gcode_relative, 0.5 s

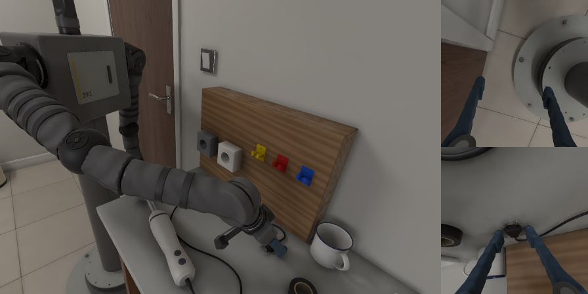R 799 -126 840, 37 46 -81, -79 62 0, 48. L 63 254 284, 12 0 -99, -32 -95 -4, 124. Camera 784 -581 1338, -29 84 -46, 93 36 7

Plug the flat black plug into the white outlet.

T1 G91 G1 X0.1 Y-0.1 Z0.3 A-0.1 B0.3 C0.1 S37.8
